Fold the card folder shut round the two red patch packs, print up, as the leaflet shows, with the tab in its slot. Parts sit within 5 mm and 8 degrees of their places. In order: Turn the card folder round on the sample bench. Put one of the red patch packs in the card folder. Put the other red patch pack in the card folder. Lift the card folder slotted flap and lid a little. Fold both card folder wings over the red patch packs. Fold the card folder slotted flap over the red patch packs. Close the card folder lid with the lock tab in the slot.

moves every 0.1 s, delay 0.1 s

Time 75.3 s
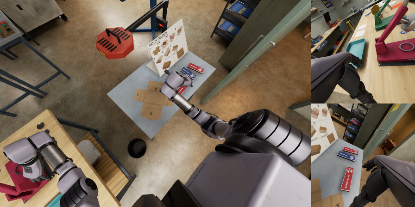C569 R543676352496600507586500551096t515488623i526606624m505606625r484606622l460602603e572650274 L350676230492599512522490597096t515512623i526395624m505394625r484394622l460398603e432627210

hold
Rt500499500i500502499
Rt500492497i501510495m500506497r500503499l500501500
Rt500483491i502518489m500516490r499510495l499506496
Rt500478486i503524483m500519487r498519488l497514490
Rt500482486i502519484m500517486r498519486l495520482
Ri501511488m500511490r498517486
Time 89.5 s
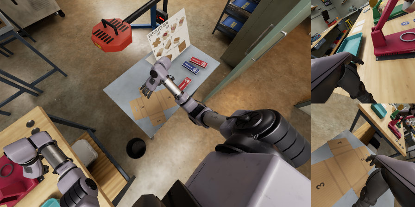C568 R500680348513595529429530436096t515470614i528623615m505595614r484604613l458613594e557647292 L352677229491599512520490597072t515512623i526395625m505457574r489460566l473463559e434628210

Rt500514507r503455458l513436462
Rr501487474
Rm500498495r500498492
Rm500499498r500499494l500499494
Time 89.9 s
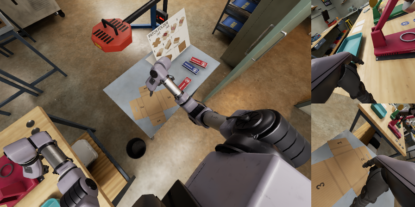C568 R500680348513595529429530436072t515488623i526606624m505544576r489541571l473537565e557647292 L352677229491599512520490597072t515512623i526395625m505457574r489460566l473463559e434628210

R503498502500503498500t500503501i500496501l500501496 L501498499499503502500
R507494505500507496500t500506501i499493501 L502495498496507507500
R512493509501512494500t500509501i499490501 L504497497494512512500
R516496512501517493500t500511500i499490500 L506503497492516516500
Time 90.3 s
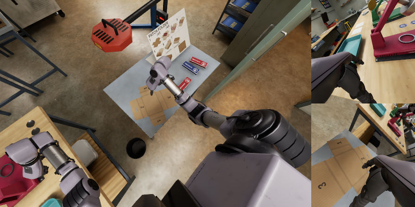C568 R503678350520594528425534443062t515494624i525598626m505544575r489540566l473538560e557646293 L352675228484598509529496595072t515512623i526395625m505457574r489460566l473463559e439633208

R519501513501520492500t500506500i500499500 L506506498491520518500
R520504514502522491500t500513501i499488501m500500498r500500499l500500499 L506504501491522520500
R520505514503522491500t500502500i500499500m500500499r500499500 L505499504492524520500
R521505514504522492500t500502500i500497500m500500501r500500501 L506495507492525520500
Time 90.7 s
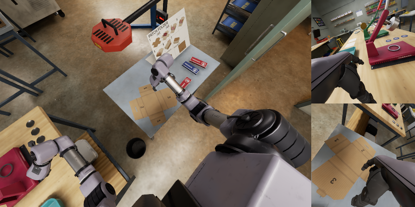C568 R510679355537590522417543465047t515504625i524589626m505544574r489540566l473538559e558645295 L354677228463593505552516584072t515512623i526395625m505457574r489460566l473463559e454644200

R522506514504522492500t500507500i500497500m500500501r500500501 L507490511492525519500
R522506515505523492500t501524498i498478498m500500498r500501498l500500498 L509485515492526519500
R521506515506522492500t500499500i500500499m500500499r500500499l500500501 L510481518492526519500
R521506514506522493500m500500501l500500501 L513479520493526518500
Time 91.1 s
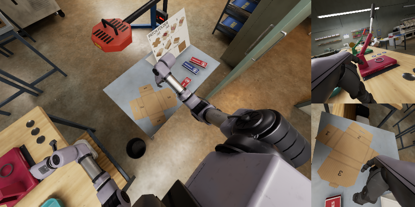C568 R521681361554583512416555500026t516519624i523576625m505544573r489540565l473538558e561644296 L356670234441580512571544554072t515512623i526395625m505457574r489460566l473463559e466651191

R522506513507521493500r500500501 L516477522492526517500
R523505514508521493500m500500501r500500501 L518475524492527517500
R523505513508521493500 L521474525492527516500
R523505514509522493500 L524473527491528516500
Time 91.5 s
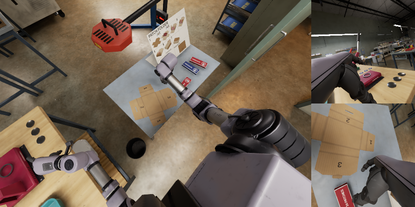C568 R531683367564577501427561530047t515504625i524589625m505544575r489540566l473538559e563644297 L363659244431567527572566520072t515512623i526395625m505457574r489460566l473463559e475653183

R524505515510521493500 L527473528491528516500
R524504514511520493500 L530473528491528516500
R524503514512520494500 L532474527491527516500
R524503514513519494500 L534475526490527516500
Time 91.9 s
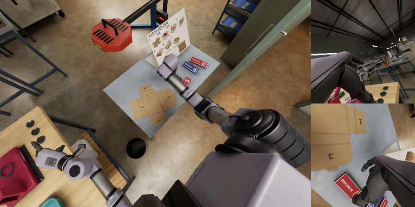C568 R541685372570571491446560559047t515504625i524589625m505543575r489540566l473538559e565643298 L375648256431557544557581485072t515512623i526395625m505457574r489460566l473463559e479654175

R526503515514519494500 L537475524489528516500
R526503514514519494500 L539476522490527516500e495499481
R525502514515518494500 L539478519490527515500e491498481
R525501515516517494500 L540478517489527516500e488497483
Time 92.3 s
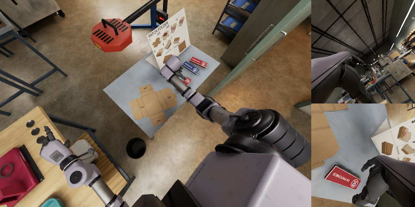C568 R552686378572568485471549582047t515504625i524589625m505543575r489540566l473538559e567643299 L391639266438551560527586456072t515512623i526395625m505457574r489460566l473463559e478654168

R525500515517515494500 L541478514489527516500
R527500516518515494500 L541481511489527516500
R526499515519514495500 L539483506489526516500
R525499515519512495500 L538483503489525517500
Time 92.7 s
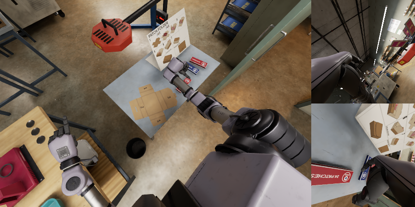C568 R561686384574566485491531595047t515504625i524589625m505543575r489540566l473538559e569642299 L406632271449549571493580440072t515512623i526395625m505457574r489460566l473463559e473652163

R526499515520511495500 L537484499489525518500
R525500515520510495500 L533485496489524517500
R522501513519508495500 L527485494490522515500
R517504511515505496500 L521488493492518512500
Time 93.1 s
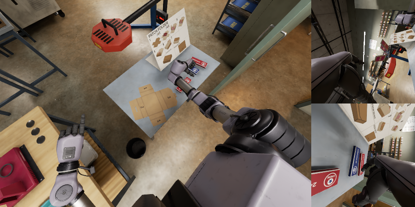C568 R573685392576564493509500600047t515504625i524589625m505543575r489540566l473538559e571642300 L422625270463550578451561438072t515512623i526395625m505457574r489460566l473463559e464650159

R511506507510502498500 L513491494495512509500
R506504503505501499500 L506496497498506504500
hold
hold
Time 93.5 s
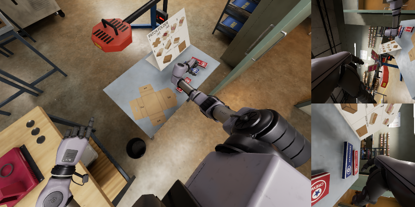C568 R576687394578563497512491599047t515504625i524589625m505543575r489540566l473538559e571642300 L426623268468551580440554441072t515512623i526395625m505457574r489460566l473463559e459649158

hold
hold
hold
B505500497
B515500491
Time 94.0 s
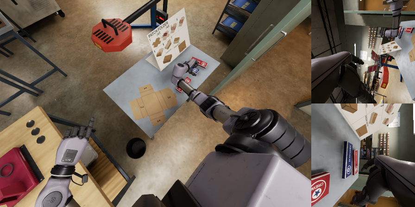C568 R576687393578563496512491599047t515504625i524589625m505543575r489540566l473538559e571642300 L426623269468551580440554441072t515512623i526395625m505457574r489460566l473463559e459649159

B526501483
B537501477
R499499501 B547501471
B555500466
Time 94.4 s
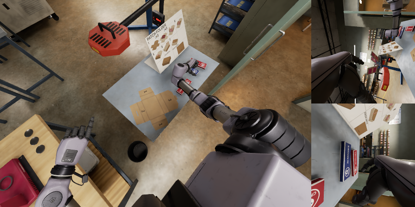C569 R578684394577563494515491598047t515504625i524589625m505543575r489540566l473538559e570639301 L423620275471551581438554444072t515512623i526395625m505457574r489460566l473463559e453646164

B561500461
B566500458
B569500457
B572500455
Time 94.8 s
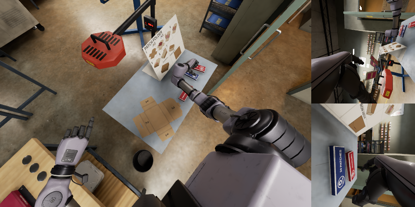C569 R573688394577563493516491598047t515504625i524589625m505543575r489540566l473538559e564643301 L418623276471551581437554444072t515512623i526395625m505457574r489460566l473463559e446649165

B572500455
B568500456
B564500459
B560500462
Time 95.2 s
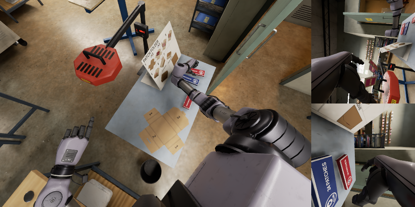C568 R576686399577563493517491598047t515504625i524589625m505543575r489540566l473538559e567641303 L419621282472551582437554445072t515512623i526395625m505457574r489460566l473463559e450648167

B552500467
B544500472
B533500479
B524501485
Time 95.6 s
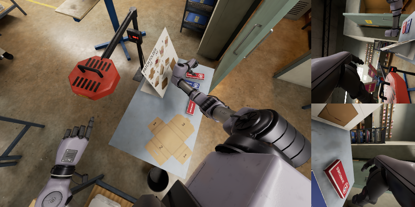C569 R574690392577563495514491599047t515504625i524589625m505543575r489540566l473538559e568646297 L421626271470551581438554443072t515512623i526395625m505457574r489460566l473463559e453652158

B513501492
hold
hold
hold
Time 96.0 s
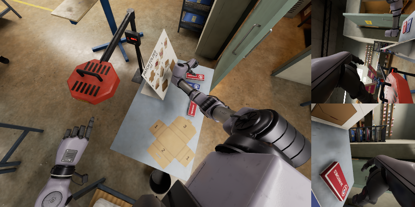C568 R577684395578563496513491599047t515504625i524589625m505543575r489540566l473538559e571639301 L425620272469551580439554442072t515512623i526395625m505457574r489460566l473463559e457646161

hold
hold
hold
R505514499i500497501
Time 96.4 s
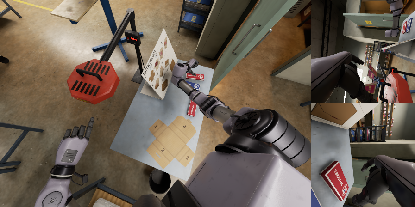C568 R576684395578563496513490599047t515504625i524589625m505543575r489540566l473538559e570639301 L425620272469551580439554442072t515512623i526395625m505457574r489460566l473463559e457646162

R510527498t500504500i500493501
R512533497500501500500
R510532498501501500500i500496500
R506526500t500503500i500496500
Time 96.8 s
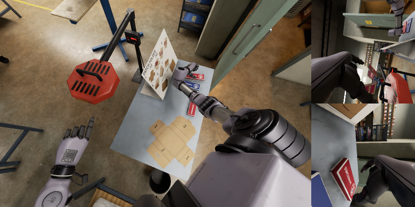C568 R581696394578563495514490598040t515507625i524582626m505543575r489540566l473538559e568640301 L425620272469551580439554442072t515512623i526395625m505457574r489460566l473463559e457646162

R503521500t500503500i500496500
R501514500i500496500
R500509500500500500500t500503500i500495500
R500505500t500503500i500494500
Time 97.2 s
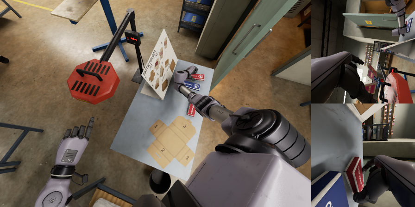C568 R581703394578562495514490598034t515511625i523577626m505543575r489540566l473538559e564639303 L425620272469551580439554442072t515512623i526395625m505457574r489460566l473463559e457646162

R500503500t500503500i500494500
Rt500499500i500499500
Rt500504500i499494499m500500499r500500499
Rt501511499i499489497m500500497r500500497l500500498
Rt501516498i499485496
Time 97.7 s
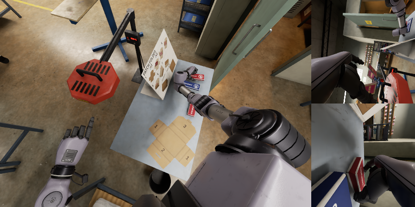C568 R581704394578563495514490598031t515512624i523573626m505544573r489540564l473538559e563639303 L425620272469551580439554442072t515512623i526395625m505457574r489460566l473463559e457646162

R499499500i499486497m500500497r500500497l500500497
R496490502501497500500t502516498i499485497m500500497r500500497
R491480503502493500500m500500497l500500498
R484472501503486500500m500500497r500500497l500500498
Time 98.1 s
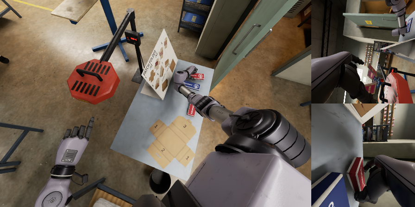C568 R579698395578563502508488599030t514513624i523573626m505544569r489540561l473538556e567640301 L425620272469551580439554442072t515512623i526395625m505457574r489460566l473463559e457646162

R476469497504479500500
R472468489504474500500m500500497r500501497l500500498
R471468481504471499500
R471469472504469498500m500500497r500501498l500501498
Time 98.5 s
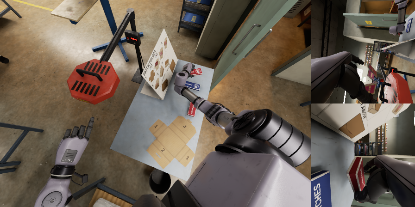C568 R568686392573562530475483595030t514513624i523573626m505544566r488541558l473538554e583643288 L425620272469551580439554442072t515512623i526395625m505457574r489460566l473463559e457646162

R473470465504469497500
R474473459502469496500m500501498r500501498l500501498
R475476456501469496500
R475478452500469496500
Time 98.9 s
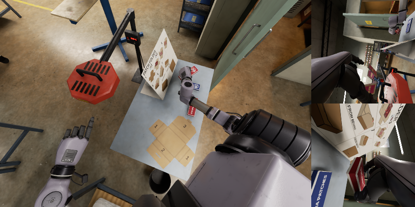C568 R555673375552556564432483571031t514513624i523573626m505545564r488542556l473539552e602639274 L425620272469551580439554442072t515512623i526395625m505457574r489460566l473463559e457646162

R476481450499469496500m500501499r500501500l500501499
R476484448499469496500
R477488448498469496500
R476492446498469496500
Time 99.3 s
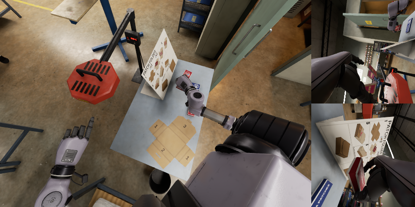C568 R545667356528555579409488540031t514513624i523573626m505545563r488543556l472540551e618628264 L425620272469551580439554442072t515512623i526395625m505457574r489460566l473463559e457646162

R476495447498469497500
R475498448497468498500
R476501450497468499500
R475505452498469501500
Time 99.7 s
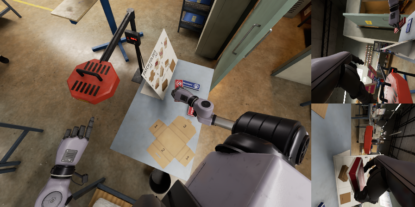C568 R532666332489557582401492492031t514513624i523573626m505545563r488543556l472540551e627619258 L425620272469551580439554442072t515512623i526395625m505457574r489460566l473463559e457646162

R473509452499468502500
R473512455499468503500
R472514457499467503500
R471516458499468503500
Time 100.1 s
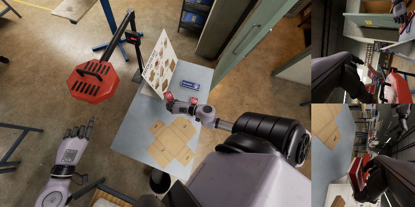C568 R521670315457555571411489455031t514513624i523573626m505545563r488543556l472540551e627619255 L425620272469551580439554442072t515512623i526395625m505457574r489460566l473463559e457646162

R470518459499468502500
R469520460499468501500
R468522462499468500500t504515499
R465523463498468499500
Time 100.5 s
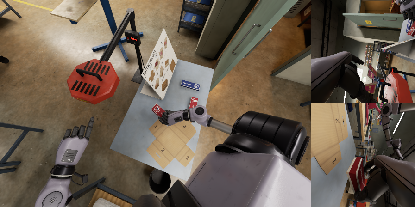C568 R507677298429554546439488421031t515513624i523573626m505545563r488543556l472540551e617630253 L425620272469551580439554442072t515512623i526395625m505457574r489460566l473463559e457646162

R462522464498468497500
R462520468498469495500
R463517473499471493500t501516498
R467515479499475493500
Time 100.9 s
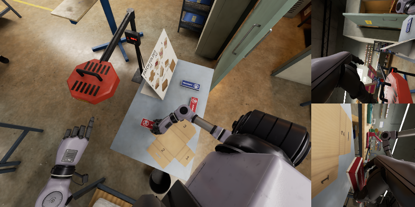C568 R491685283420558513477490403032t516512625i523573626m505545563r488543556l472540551e595644255 L425620272469551580439554442072t515512623i526395625m505457574r489460566l473463559e457646162

R473512485499481494500
R484508491499488496500
hold
hold
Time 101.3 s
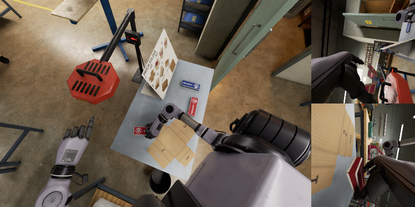C568 R484689278422562499494490401032t515513625i523573626m505545563r488543556l472540551e582649256 L425620272469551580439554442072t515512623i526395625m505457574r489460566l473463559e457646162

hold
hold
B498501494
B496503483
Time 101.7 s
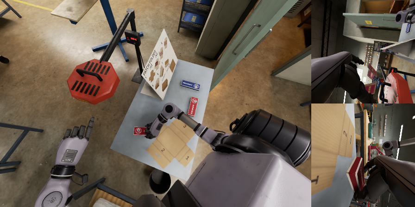C568 R485688278422562499493490401032t515513625i523573626m505545563r488543556l472540551e582649256 L426620273470551581438554443072t515512623i526395625m505457574r489460566l473463559e457646162

B495505470
B493507458
B491509447
B489511438
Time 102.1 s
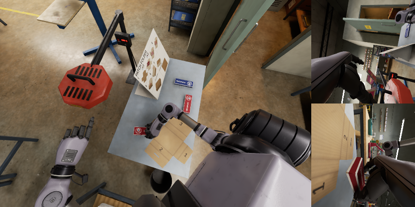C569 R489691276422562502490490401032t515513625i523573626m505545563r488543556l472540551e585651250 L429622272472551582437554445072t515512623i526395625m505457574r489460566l473463559e456648160

B488513431
B487514425
B487514421
B487514419
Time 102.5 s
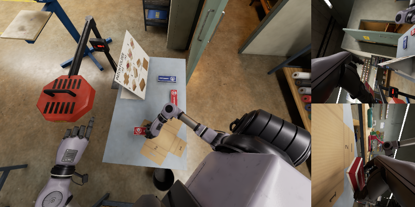C570 R489689273422562502490490401032t515513625i523573626m505545563r488543556l472540551e585649247 L429621270472551582437554445072t515512623i526395625m505457574r489460566l473463559e457647158

B487514421
B487514423
B488513427
B489512434
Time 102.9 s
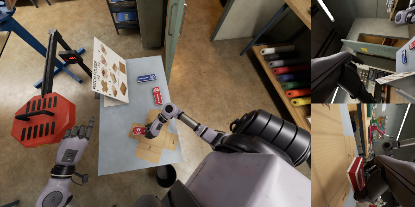C569 R488691273422562502490490401032t515513625i523573626m505545563r488543556l472540551e584651247 L428622270472551582437554445072t515512623i526395625m505457574r489460566l473463559e456648158

B490510444
B492508453
B494506464
B496504477
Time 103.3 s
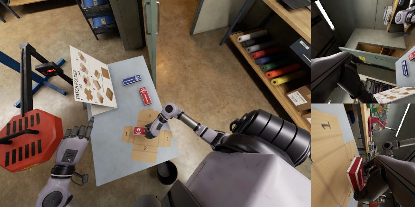C569 R483688275422562500492490401032t515513625i523573626m505545563r488543556l472540551e580649251 L424620271471551581438554444072t515512623i526395625m505457574r489460566l473463559e452646160

B498502490
hold
hold
hold
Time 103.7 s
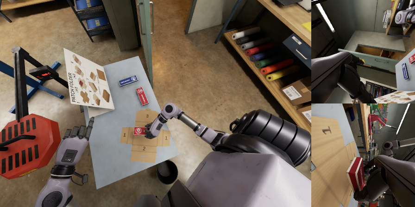C568 R484689277422562498495490401032t515513625i523573626m505545563r488543556l472540551e581649256 L424621270468551580439554442072t515512623i526395625m505457574r489460566l473463559e457647160

hold
R499509500500501500500
R497518500
R497522499500502500500
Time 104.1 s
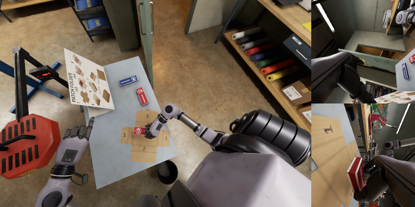C568 R483694277422562499494490401032t515513625i523573626m505545563r488543556l472540551e580650255 L424621270469551580439554442072t515512623i526395625m505457574r489460566l473463559e457647160

R497521500
R499521500
R499519500
R500514500
